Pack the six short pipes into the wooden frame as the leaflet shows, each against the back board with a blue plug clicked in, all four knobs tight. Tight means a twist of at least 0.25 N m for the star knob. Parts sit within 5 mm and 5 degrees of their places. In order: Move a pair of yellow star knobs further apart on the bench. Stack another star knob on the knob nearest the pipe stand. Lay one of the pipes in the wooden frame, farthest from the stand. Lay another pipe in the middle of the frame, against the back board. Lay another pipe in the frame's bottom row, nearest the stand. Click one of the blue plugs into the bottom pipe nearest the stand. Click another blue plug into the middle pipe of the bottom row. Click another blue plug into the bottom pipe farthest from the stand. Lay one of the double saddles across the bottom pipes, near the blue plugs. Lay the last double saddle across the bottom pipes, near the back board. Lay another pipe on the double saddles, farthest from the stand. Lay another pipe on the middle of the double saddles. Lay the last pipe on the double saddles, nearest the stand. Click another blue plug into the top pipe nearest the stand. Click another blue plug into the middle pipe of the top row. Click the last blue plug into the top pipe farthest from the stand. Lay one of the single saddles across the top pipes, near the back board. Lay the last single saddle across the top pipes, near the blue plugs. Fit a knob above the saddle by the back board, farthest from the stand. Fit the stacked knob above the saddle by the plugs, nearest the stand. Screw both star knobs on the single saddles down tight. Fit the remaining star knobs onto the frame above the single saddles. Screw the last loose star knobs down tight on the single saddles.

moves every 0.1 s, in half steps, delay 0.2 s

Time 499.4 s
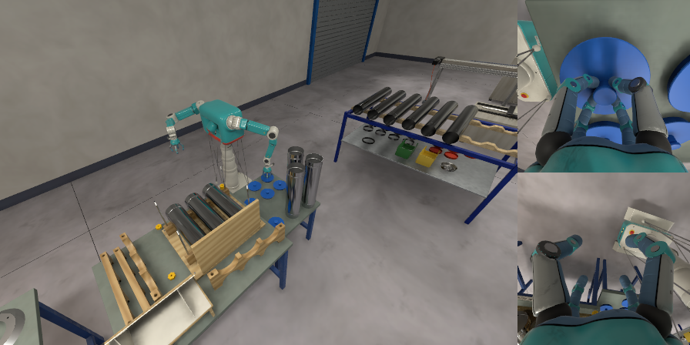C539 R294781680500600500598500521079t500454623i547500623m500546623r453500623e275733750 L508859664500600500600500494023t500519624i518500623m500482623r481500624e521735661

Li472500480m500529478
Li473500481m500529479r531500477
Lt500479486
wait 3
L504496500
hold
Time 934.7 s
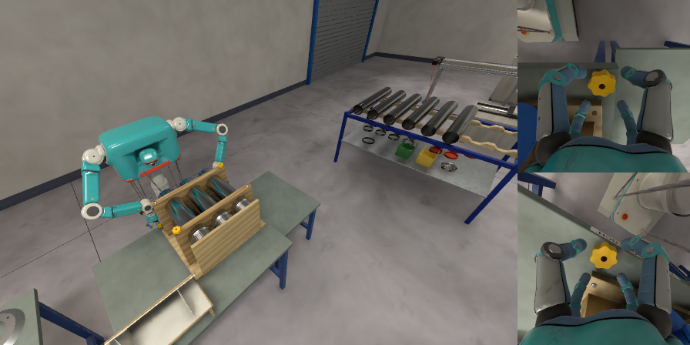C539 R300822492500600500589500546066t500460623i540500623m500539623r460500623e249734455 L406822593500600500504500600065t500539623i539500623m500460623r460500624e415709631

hold
hold
hold
Rt500508500i492500500m500492500r508500500 Lt500492500i492500500m500508500r509500500
Rt500512500i488500500m500488500r512500500 Lt500488500i488500500m500512500r512500500
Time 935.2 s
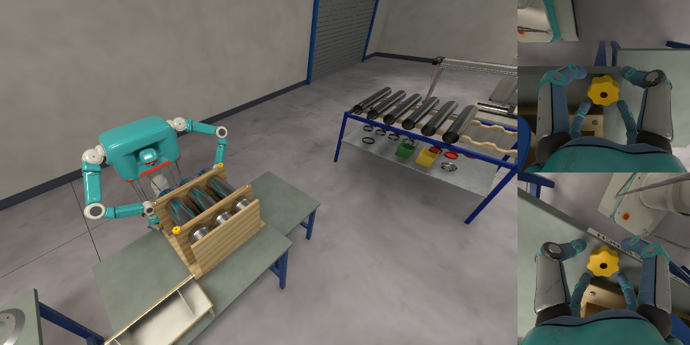C539 R300825493500600500589500546066t500460623i540500623m500539623r460500623e249735456 L406826593500600500504500600065t500539623i539500623m500460623r460500624e414711631

Rt500512500i488500500m500488500r512500500 Lt500488500i488500500m500512500r513500499
Rt500512500i488500500m500488500r512500500 Lt500489500i488500500m500512500r512500499
Rt500504499i494500498m500494498r506500498 Lt500496499i495500499m500506499r507500498
Rt500512495i481500492m500481492r518500492 Lt500488495i483500493m500518493r518500493
Rt500522489i469500483m500468482r530500483 Lt500479489i471500484m500530483r531500483
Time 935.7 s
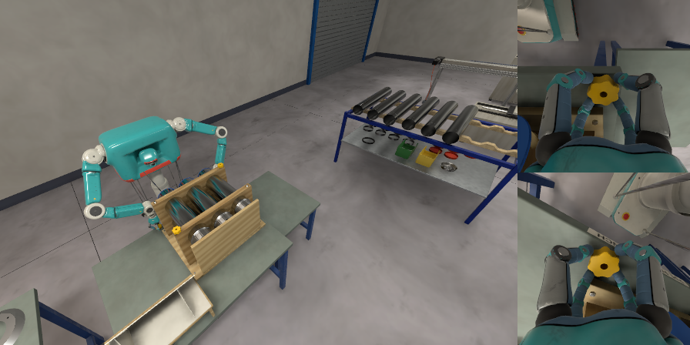C539 R300825493500600500589500546042t500473624i528500624m500528624r472500624e249735456 L406826593500600500504500600041t500527624i527500624m500472624r472500623e414711631

Rt500525486i465500478m500464478r534500479 Lt500474485i465500478m500536477r536500477
Ri465500479m500465479r533500480 Lt500475486i466500479m500535478r535500478
Ri466500480m500466480 Lm500534479r535500479
Rr533500481 Lt500476487i467500480
hold
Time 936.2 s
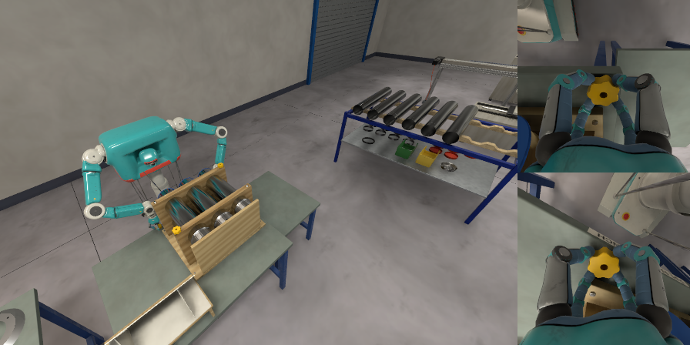C539 R300825492500600500589500546039t500474622i526500622m500527622r474500622e249735456 L406826593500600500504500600038t500525622i526500622m500474622r474500622e414711631

hold
R492474501 L499474508
R484450502 L500450516
R476438499500498500500 L503442526
R469434496500492500500 L504440534500494500500
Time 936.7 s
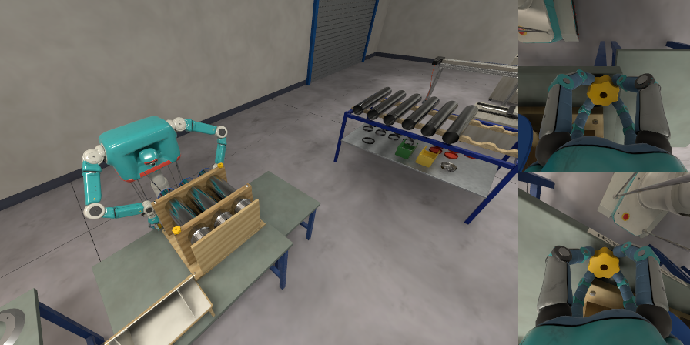C539 R299822493500600500589500546039t500474622i527500622m500527622r474500622e247733454 L406822594500600500504500600038t500525622i526500622m500474622r474500622e415706633

R476422487502478500500e487446457 L517430536502478500500
R487410479504460500500 L529422535502460500500
R502404480506444499500 L542418527504444498500
R510400485506434499500 L551420520504432498500
R517400492506428499500 L554424513504426498500
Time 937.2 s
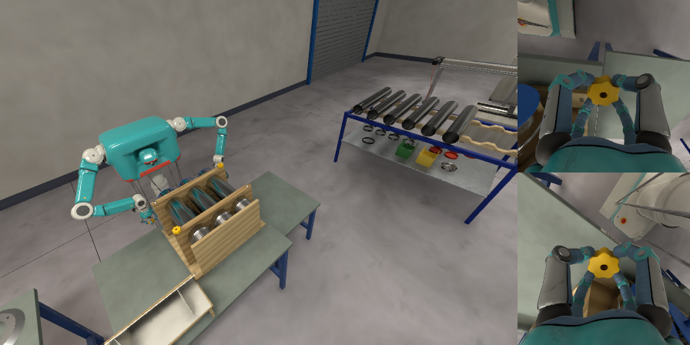C539 R294801489500600502576498565039t500474622i527500622m500527622r474500622e244717442 L411804603501600502482499598038t500525622i526500622m500474622r474500622e415688644

R522402497506424497500 L556428511503424496500
R527404505506422497500 L557432507501424496500
R530406510505422495500 L557434505501424496500
R532410516505422493500 L559434503501422496500
R535412520505422493500 L561432505501422496500
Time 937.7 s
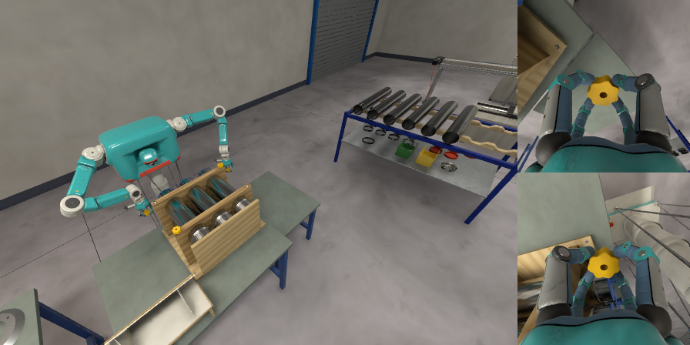C539 R300774488500600507515493599039t500474622i527500622m500527622r474500622e255694434 L427784606502600505421498562038t500525622i526500622m500474622r474500622e413674649

R539414523503422494500 L561432505500424496500
R543416525503420494500 L559432505499424494500
R552424526501420494500 L559432505499424494500
R562430527499422492500 L559430505498424496500
R574440527499424492500 L559428507498424496500
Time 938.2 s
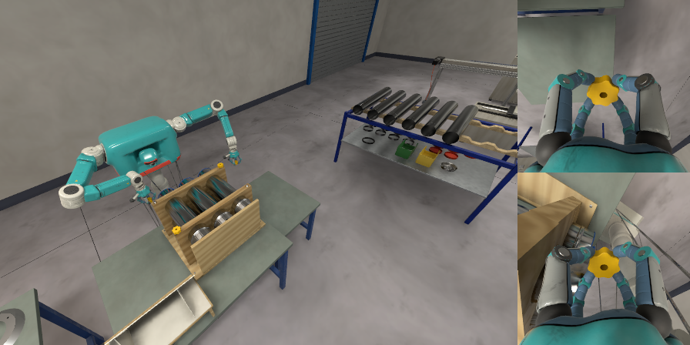C539 R311750494499599510442491581039t500474622i527500622m500527622r474500622e269676435 L444765607502600507400503492038t500525622i526500622m500474622r474500622e411666650

R584448526499426494500 L558428509498424496500
R590458525497430494500 L556428511496424497500
R592466527495436495500 L556426511494424497500
R594470527495440495500 L554426513496424499500
R596474528495442495500 L550428516496426499500
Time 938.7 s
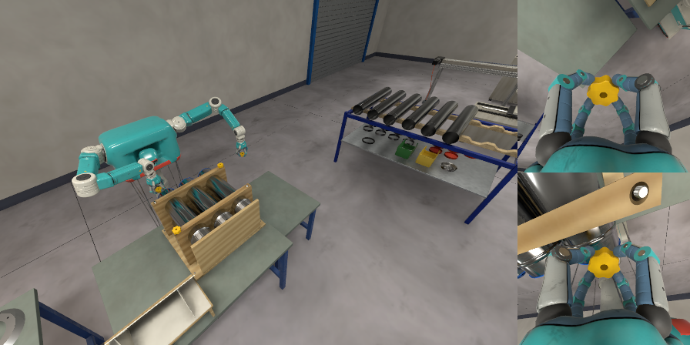C539 R333736502499600508403497525039t500474622i526500622m500527622r474500622e290669444 L460746609501600505432504427038t500525622i526500622m500474622r474500622e410661650

R596478530494446497500 L542438513494436499500
R592482529494450497500 L532450512496448500500
R580484528494456497500e554492562 L517470508498470500500
R563486522496464497500e541492551
R536492512498480496500
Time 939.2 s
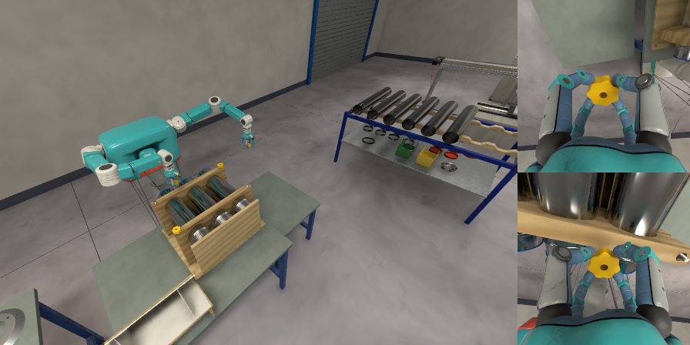C539 R359731509499600502403499474039t500474622i526500622m500527622r474500622e308667461 L472730612500600500486500401038t500525622i526500622m500474622r474500622e411661649

L498496500
hold
hold
hold
hold
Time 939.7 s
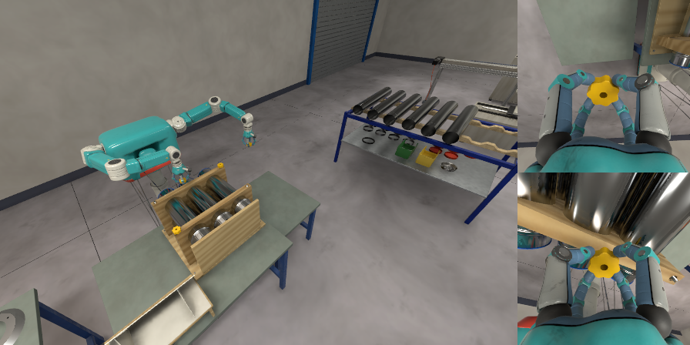C539 R366730511500600500407500462039t500474622i526500622m500527622r474500622e311667465 L472729612500600500487500401038t500525622i526500622m500474622r474500622e411661649

B500500497
B500500487
B500500473
L500498498 B500499459
B500498449
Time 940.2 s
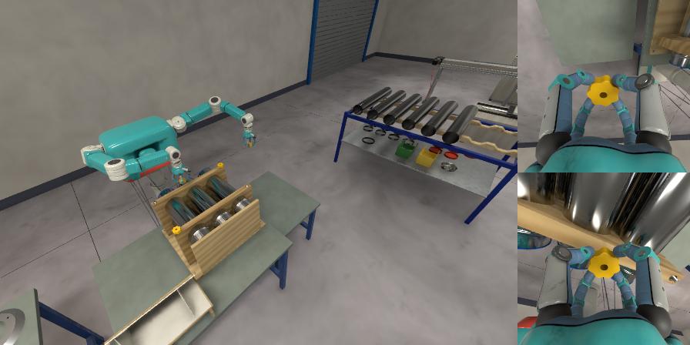C539 R365730509500600500406500466039t500474622i526500622m500527622r474500622e307667464 L474729606500600500483500401038t500525622i526500622m500474622r474500622e414661644

R500498498 B500497439
R498498498 L500498498 B500496432
B499494428
B500491428
L500496500 B500488428
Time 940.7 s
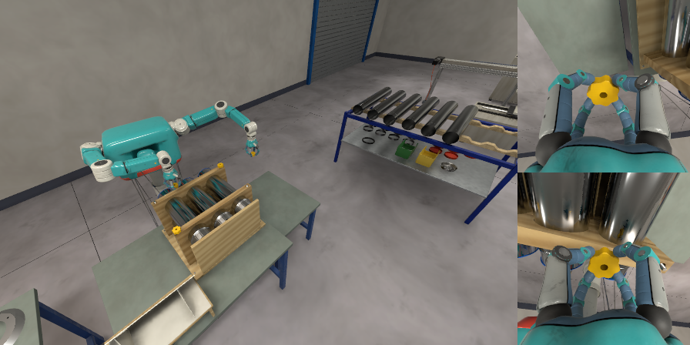C539 R352730495500600500401500488039t500474622i526500622m500527622r474500622e286667464 L480730564500600500461500408038t500525622i526500622m500474622r474500622e431661615

B501486434
B501484439
L498498502 B501482449
B502480460
L500498504 B503478472
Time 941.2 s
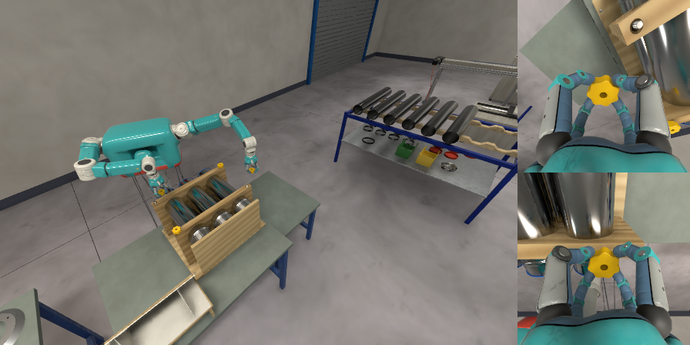C539 R338730484500600500400500509039t500474622i526500622m500527622r474500622e265667469 L478729524500600500442500418038t500525622i526500622m500474622r474500622e442661583

R500498498500500502500 L500498502 B503477488
R502498502
L501496508
hold
hold
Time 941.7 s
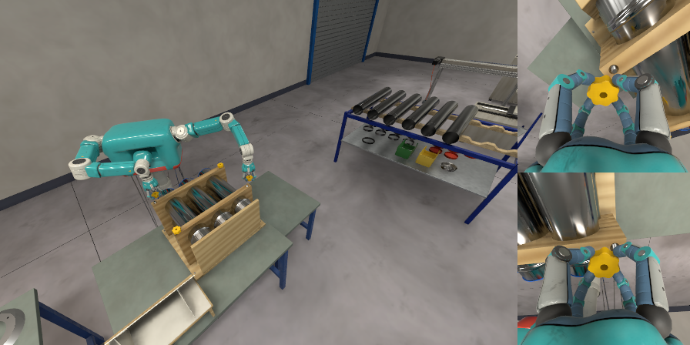C539 R333730482500600500401500516039t500474622i526500622m500527622r474500622e261667471 L475729512500600500437500423038t500525622i526500622m500474622r474500622e443661575

L500498500
hold
hold
L498496502
hold
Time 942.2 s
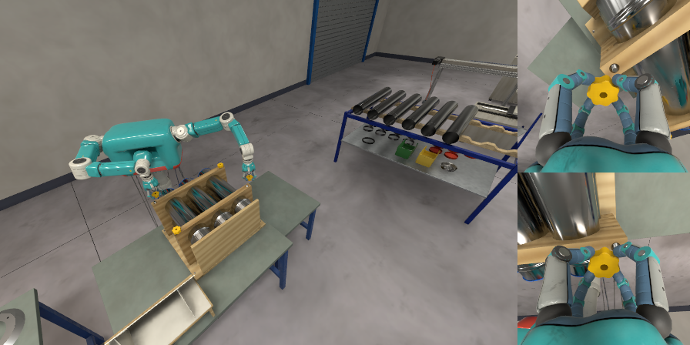C539 R333730482500600500401500516039t500474622i526500622m500527622r474500622e261667471 L475729512500600500437500423038t500525622i526500622m500474622r474500622e443661575

Ri466501480m501465479r532501482 B500500500
R492506497 L491506495
R481516492 L479518491
R478524487 L476524485
R480526482 L475524481
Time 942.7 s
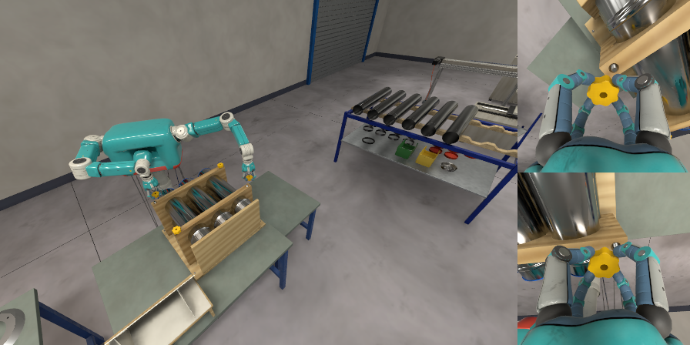C539 R331732481500600500401500516039t500474622i526500622m500527622r474500622e260668470 L473732511500600500437500422038t500525622i526500622m500474622r474500622e443661574

R487516492 L484516488
hold
R498496502
hold
hold
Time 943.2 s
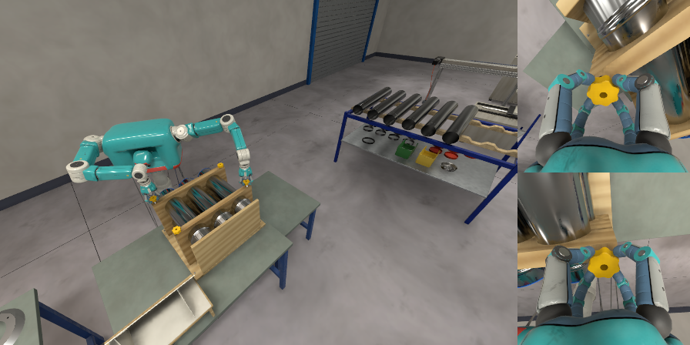C539 R328736478500600500401500516039t500474622i526500622m500527622r474500622e257670469 L470735508500600500437500423038t500525622i526500622m500474622r474500622e443663573

hold
R500504502 L498504502
R500510502 L498512502
R500512502 L500514500
R498510502 L500512500
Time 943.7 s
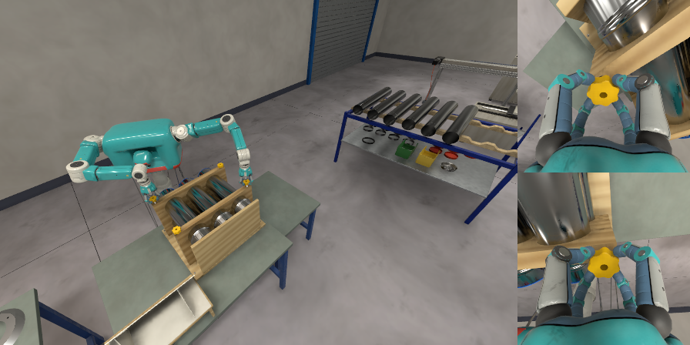C539 R328737478500600500401500516039t500474622i526500622m500527622r474500622e257671469 L470737508500600500437500423038t500525622i526500622m500474622r474500622e443664572

R498510502 L498510500
R500512502 L498512502
R502506500
hold
L500512502
